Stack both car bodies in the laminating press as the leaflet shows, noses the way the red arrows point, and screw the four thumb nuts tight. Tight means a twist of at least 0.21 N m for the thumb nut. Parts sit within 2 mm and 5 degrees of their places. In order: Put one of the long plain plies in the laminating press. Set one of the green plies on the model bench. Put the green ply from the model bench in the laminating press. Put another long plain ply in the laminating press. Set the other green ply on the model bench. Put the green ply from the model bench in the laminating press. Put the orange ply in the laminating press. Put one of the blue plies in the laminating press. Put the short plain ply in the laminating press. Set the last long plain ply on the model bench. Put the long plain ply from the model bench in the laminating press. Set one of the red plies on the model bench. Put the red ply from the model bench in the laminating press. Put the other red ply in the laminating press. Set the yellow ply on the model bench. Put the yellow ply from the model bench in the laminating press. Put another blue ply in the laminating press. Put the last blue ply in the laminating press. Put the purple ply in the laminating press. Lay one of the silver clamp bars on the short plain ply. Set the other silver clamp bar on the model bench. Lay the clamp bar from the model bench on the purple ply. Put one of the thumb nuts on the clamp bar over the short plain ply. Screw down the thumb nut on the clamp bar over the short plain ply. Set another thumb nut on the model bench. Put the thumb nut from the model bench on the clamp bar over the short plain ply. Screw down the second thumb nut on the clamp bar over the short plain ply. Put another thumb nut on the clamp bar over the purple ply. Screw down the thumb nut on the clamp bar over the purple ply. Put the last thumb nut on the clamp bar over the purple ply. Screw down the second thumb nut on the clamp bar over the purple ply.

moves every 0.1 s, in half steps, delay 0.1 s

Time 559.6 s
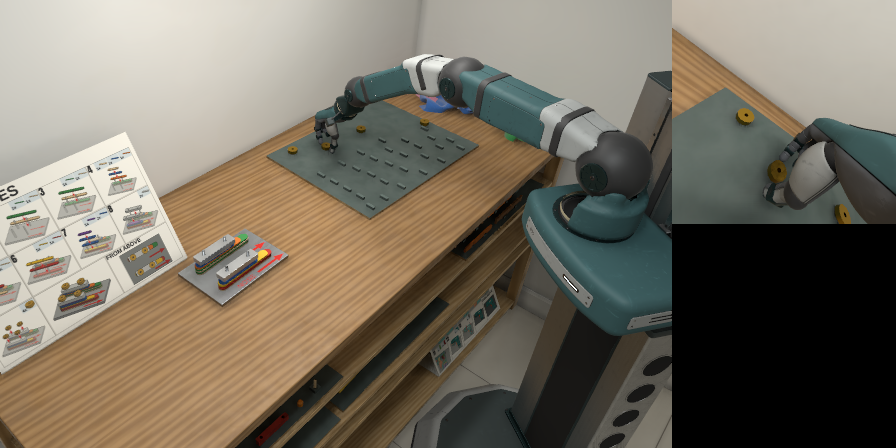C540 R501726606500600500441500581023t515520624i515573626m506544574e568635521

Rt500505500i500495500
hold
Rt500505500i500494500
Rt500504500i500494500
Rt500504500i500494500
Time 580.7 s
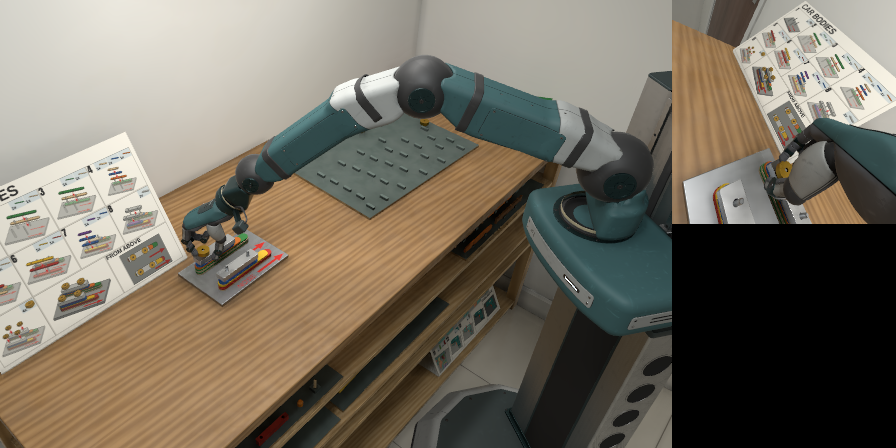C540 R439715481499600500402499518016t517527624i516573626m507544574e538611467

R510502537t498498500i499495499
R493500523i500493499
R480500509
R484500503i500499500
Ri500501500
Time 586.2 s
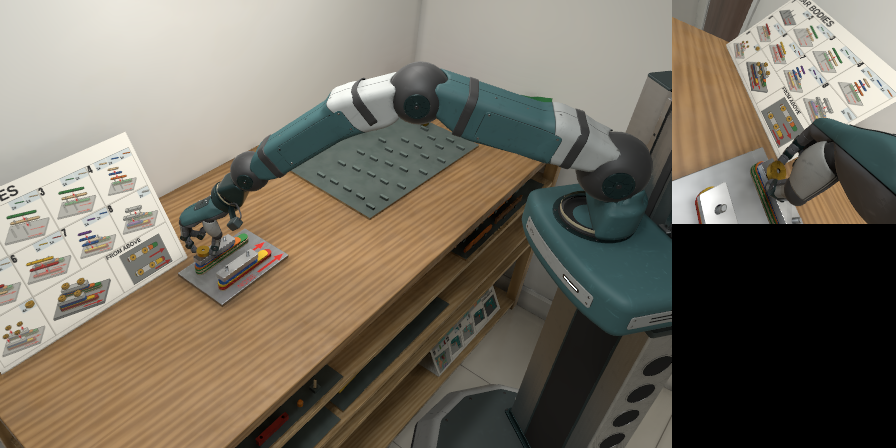C540 R436716483500600500402500519013t515526624i515565626m507544574e537614468

Rt501506499i501493498m500500499
Rt501512497i502489497m500500497
Rt501514496i502487496
Rm500500497
Rt501513497i502487496m500500497
Rm500500497
Rm500500497
hold
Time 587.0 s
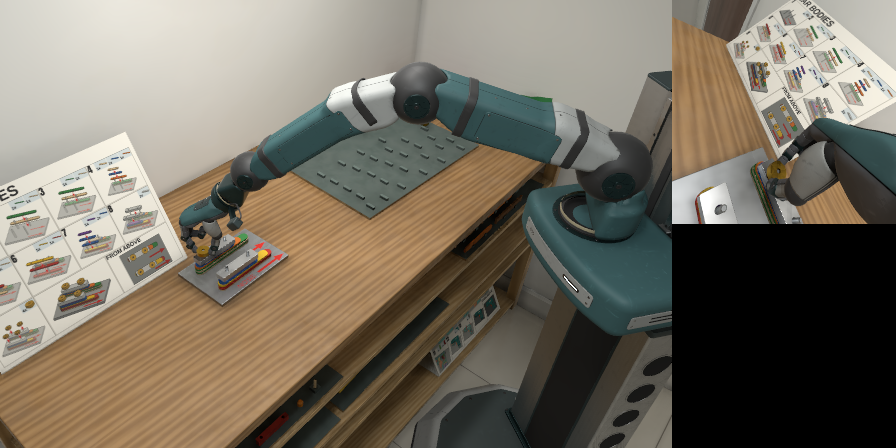C540 R436716483500600500402500519011t515527624i515563625m507544568e537614468

Rm500500497
hold
Rm500500497
hold
hold
Rt502514496m500501499
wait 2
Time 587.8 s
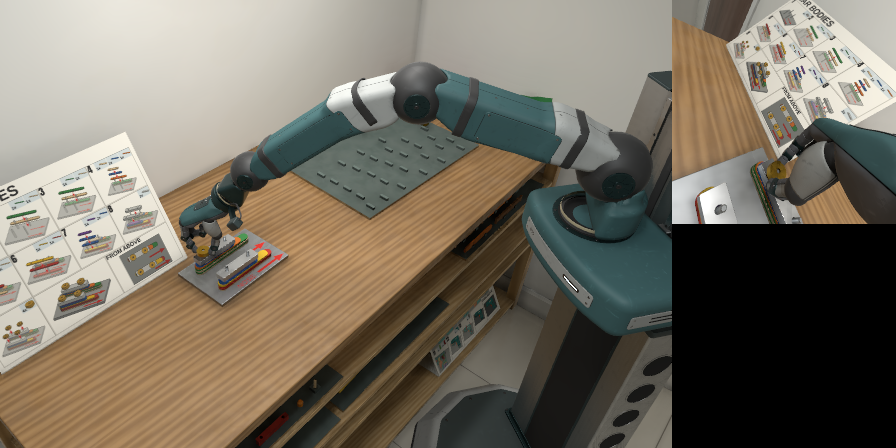C540 R436716483500600500402500519011t515528624i515563625m507545563e537614468

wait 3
Rt501507498i501493498m500500501
Rt500496500i500504500m500500502
Rt498496500i502505500m500500503
Rt493498500i507503500m500500503
Rt487502500i512498500
Rt486506500i514493500m500500502
Rt491508500i509492500
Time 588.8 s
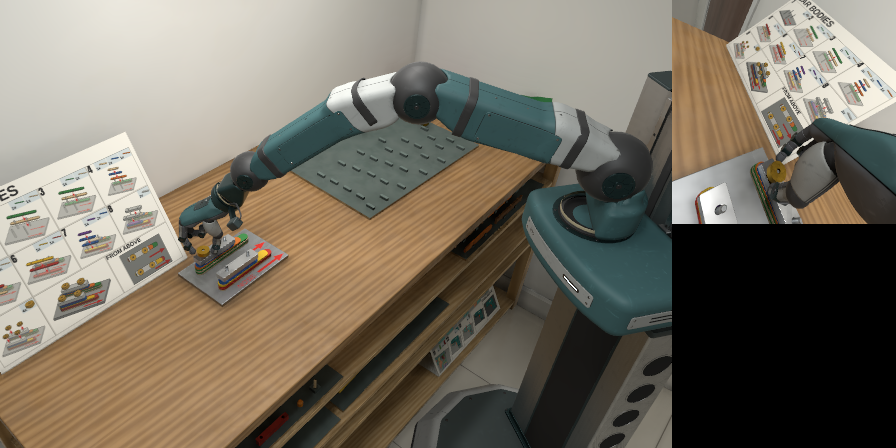C540 R436716483500600500402500519016t508524624i523567625m507545567e537614468

Rt499510500i501491499
Rt507513499i494488497m500500501
Rt511513498i492486495
Rt512508500i494490497m500500501
Rt512507499i494490496
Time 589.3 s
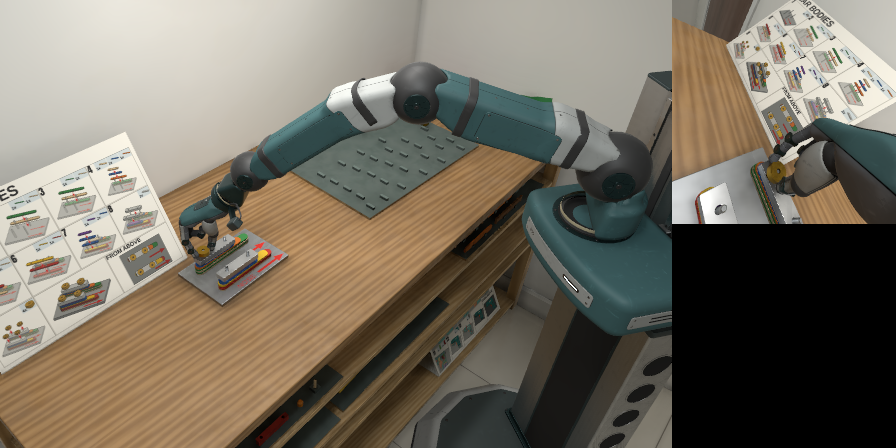C540 R436716483500600500402500519001t501535624i529557625m507545568e537614468

Ri493490496
Rt513508497i493490495m500500501
Rt514509497i493490495
Rt515510497i493490495
Rt515512497
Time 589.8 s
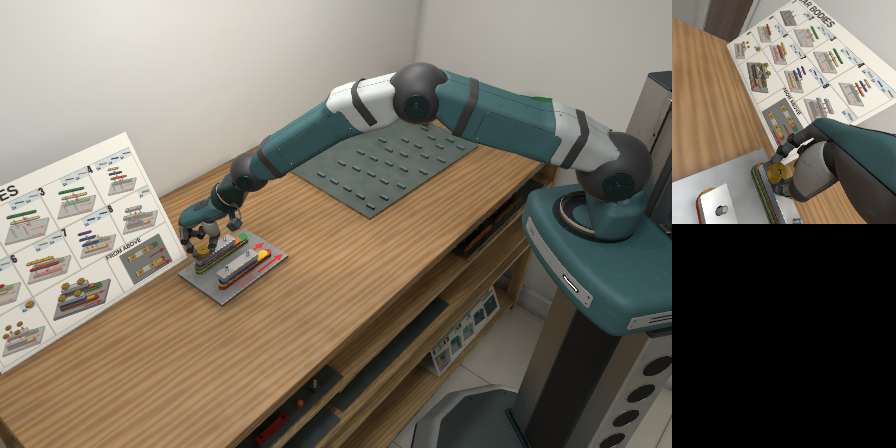C540 R436716483500600500402500518006t503531623i524560625m507545569e537614467

Rt515513497i496488496
Rt514514496
Rt510498500i497502500
Rt509495500i498505500
Rt507496500i498505500
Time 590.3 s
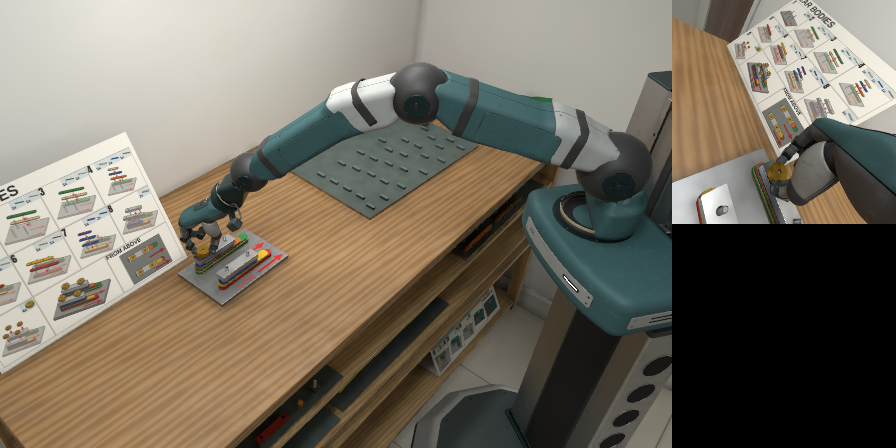C540 R436716483500600500402500518012t510527624i516563626m507545570e537614467

Rt498498500i503502500
Rt489501500i510499500
Rt484505500i514494500
Rt486508500i513493500
Rt495509500i506492499
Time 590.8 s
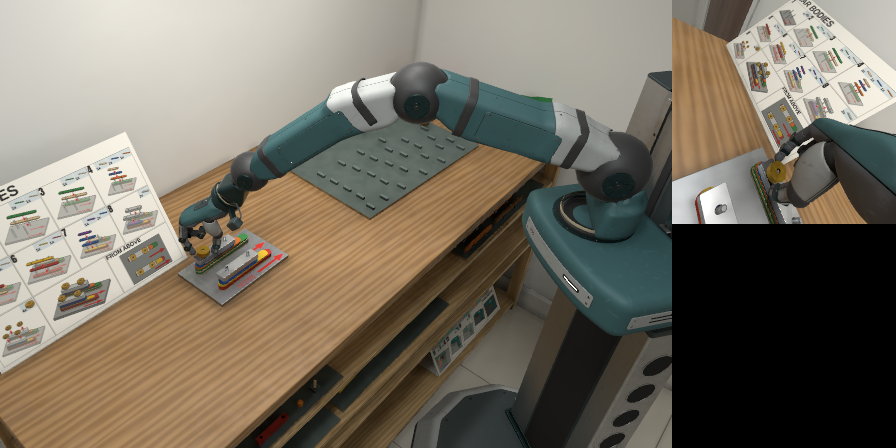C540 R436716483500600500402500519013t502526624i528564626m507545570e537614468

Rt504512499i497489497
Rt510514498i492486496
Rt513509500
Rt512508499i493489496
Rt513508499
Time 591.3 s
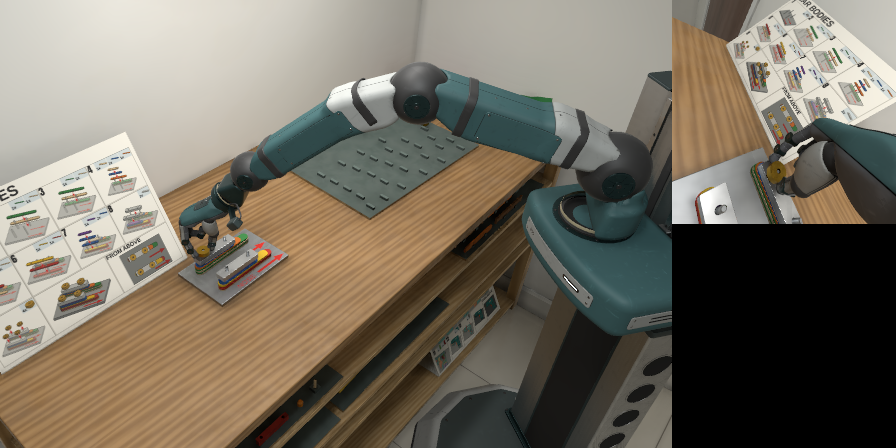C540 R436716483500600500402500519003t501534624i529558626m507545570e537614468

Rt513509498i493489495
Rt514509497i493489495
Rt515510497i493489495
Rt516510497
Ri496488495
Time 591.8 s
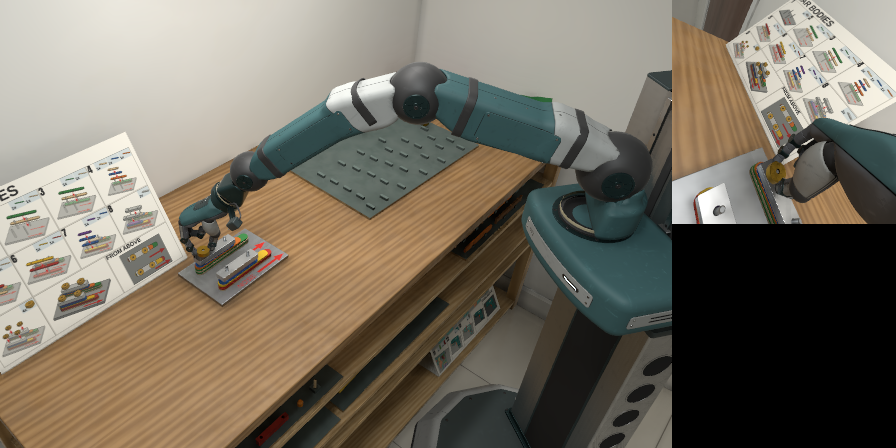C540 R436716483500600500402500518006t502532623i521561625m507545570e537614468

Rt517511497
Rt513496501i496502500
Rt513494501i498504500
Rt512493501i498506500
Rt502497500i501503500
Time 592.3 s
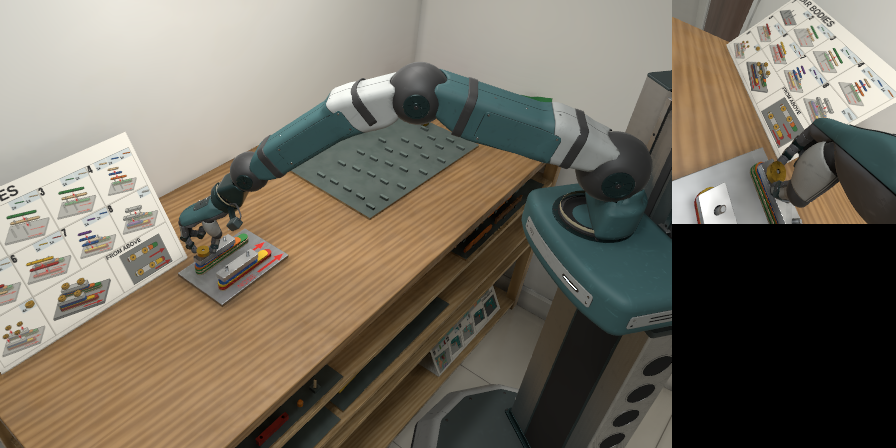C540 R436716483500600500402500518014t512526624i515565625m507545570e537614467

Rt493499500i508501500
Rt486504500i514496500
R501500502t484508500i514493500
Rt491509500i508492500
Rt501510500i500490499
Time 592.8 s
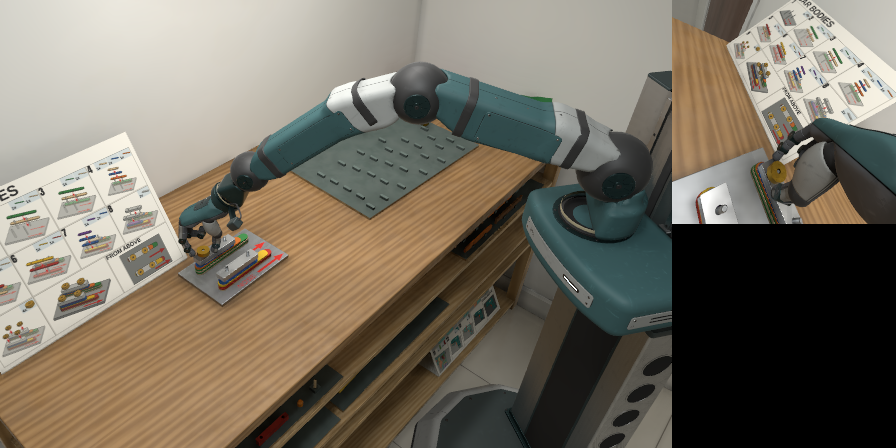C540 R436716483500600500402500518013t502527624i528564626m507545570e537614468

Rt509513499i494487497
Rt511513498i492486495
Rt511507499i493489496
Rt512507499
R500498500i493489495
